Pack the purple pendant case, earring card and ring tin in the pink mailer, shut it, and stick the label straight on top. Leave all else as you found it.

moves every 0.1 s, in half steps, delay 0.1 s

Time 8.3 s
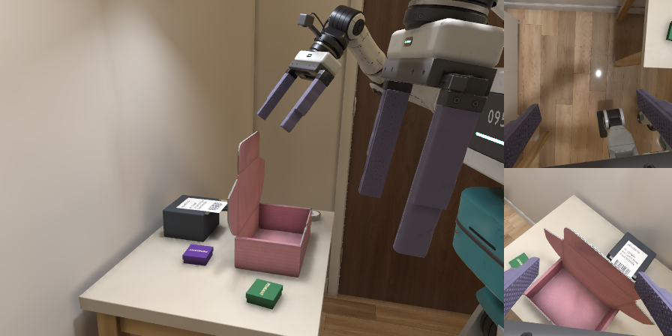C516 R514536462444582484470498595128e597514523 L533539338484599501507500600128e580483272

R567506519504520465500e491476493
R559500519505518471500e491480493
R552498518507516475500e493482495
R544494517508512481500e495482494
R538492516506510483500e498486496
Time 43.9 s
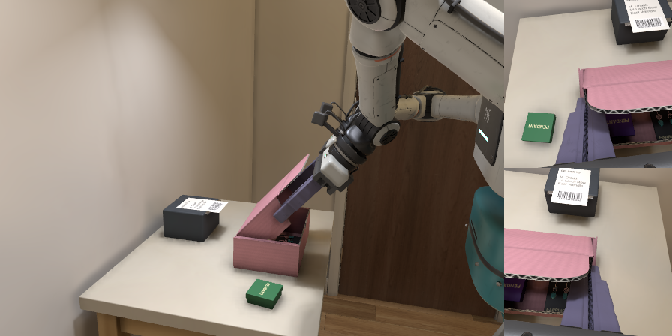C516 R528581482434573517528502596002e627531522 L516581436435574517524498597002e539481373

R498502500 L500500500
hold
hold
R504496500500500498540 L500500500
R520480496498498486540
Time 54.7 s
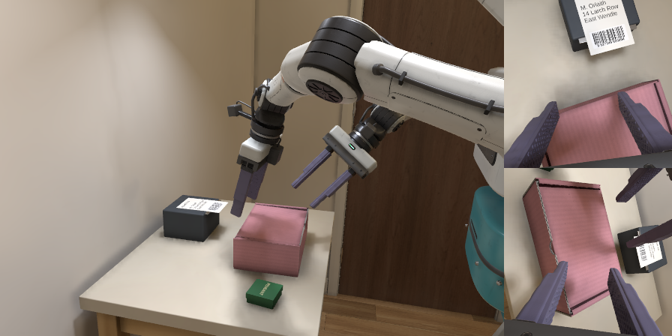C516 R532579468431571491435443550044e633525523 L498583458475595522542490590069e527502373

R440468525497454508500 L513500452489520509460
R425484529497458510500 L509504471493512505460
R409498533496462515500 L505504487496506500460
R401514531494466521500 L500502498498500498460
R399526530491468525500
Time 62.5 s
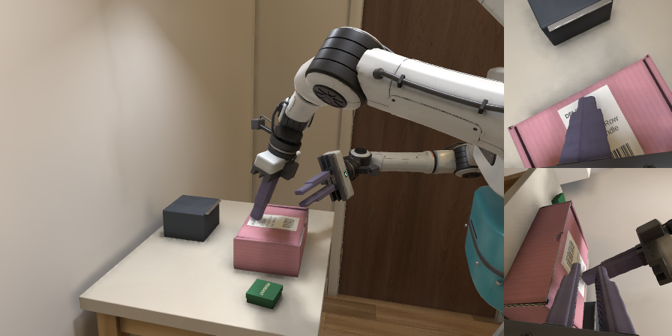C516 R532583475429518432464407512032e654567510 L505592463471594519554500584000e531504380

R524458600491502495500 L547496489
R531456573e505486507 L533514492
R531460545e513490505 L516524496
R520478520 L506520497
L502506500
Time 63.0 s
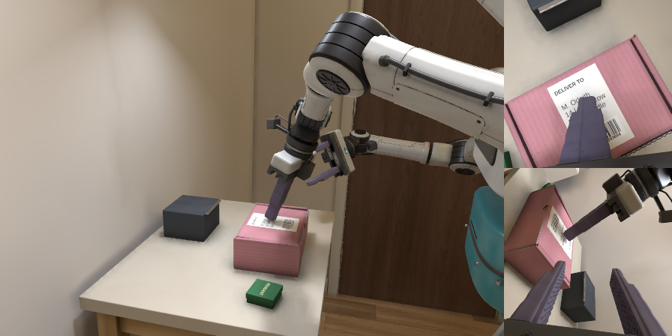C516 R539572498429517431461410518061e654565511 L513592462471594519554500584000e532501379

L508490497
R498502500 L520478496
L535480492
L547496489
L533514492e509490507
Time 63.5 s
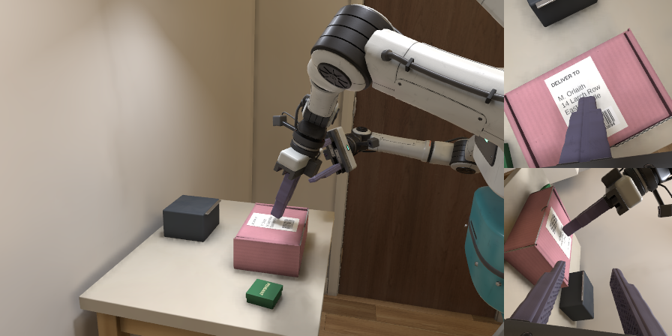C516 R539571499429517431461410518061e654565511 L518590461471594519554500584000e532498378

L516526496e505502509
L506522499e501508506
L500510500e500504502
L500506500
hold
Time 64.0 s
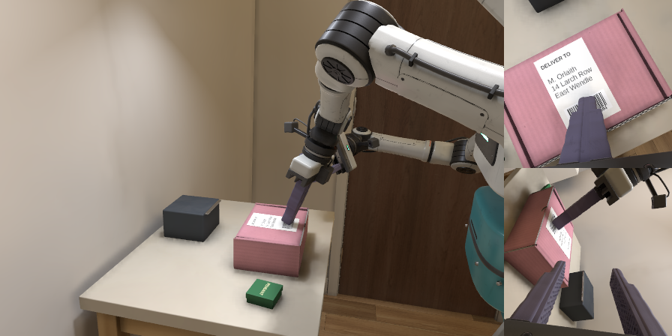C516 R539571499429517431461410518061e654564511 L523593459471594519554500584000e534497380

hold
L497472494
L494438483500500498540
L482428450500500500540
L474438410500500500540e480446412
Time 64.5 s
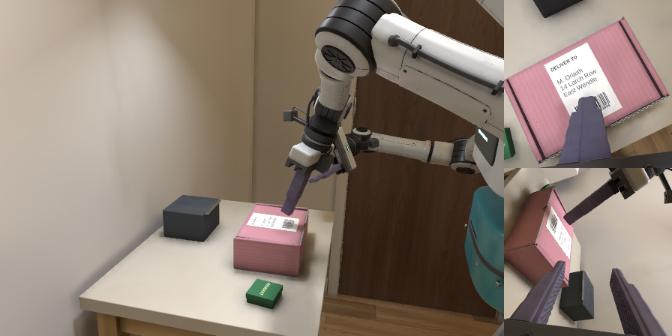C516 R539572499429517431461410518061e654564511 L522584456471594519554500584000e533494376

L468446393500500500540e480448392
L469454391498500498540e481460389
L473466408498500498536e487474407
L480476432
L490488463
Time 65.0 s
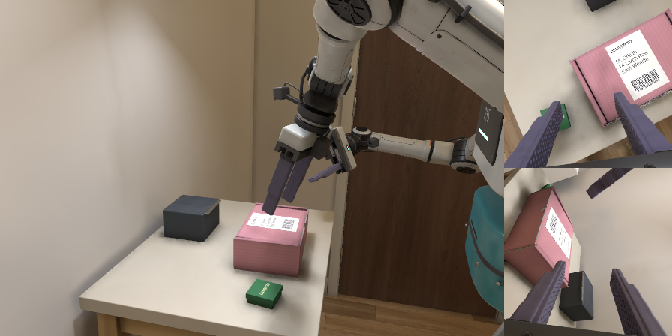C516 R539571499429517431461410518061e654564511 L514572430472594519554499584069e528482349

hold
hold
hold
hold
hold
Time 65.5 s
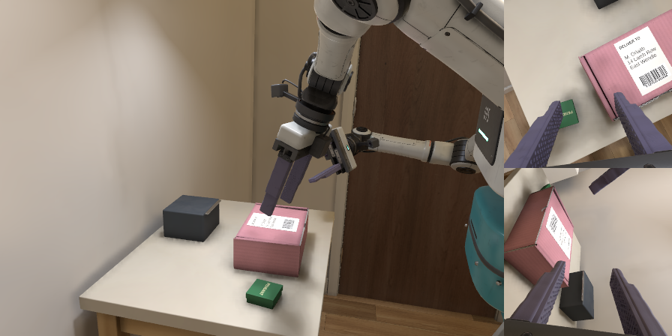C516 R539571499429517431461410518061e654564511 L513571427472594519554500584069e528481344

hold
hold
hold
hold
hold
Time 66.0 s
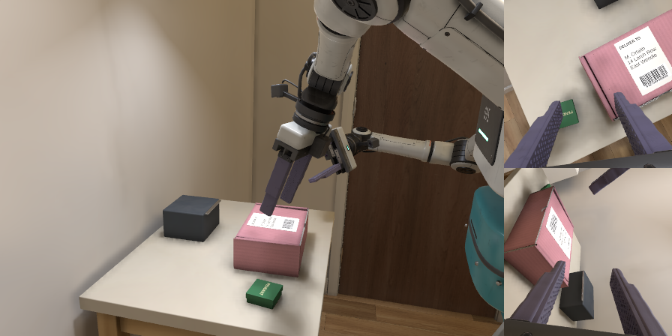C516 R539571499429517431461410518061e654564511 L513571427472594518554500584069e528481344

hold
hold
hold
hold
hold
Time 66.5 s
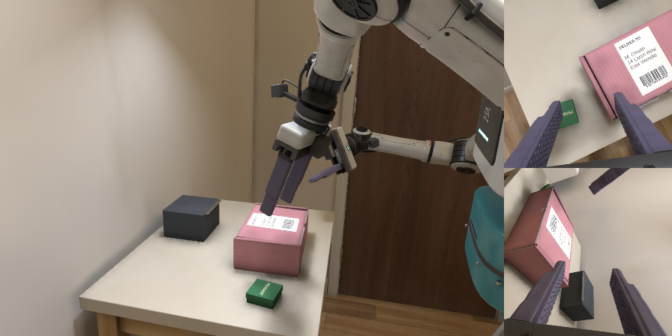C516 R539571499429517431461410518061e654564511 L513571427472594518554500584069e528481344

done
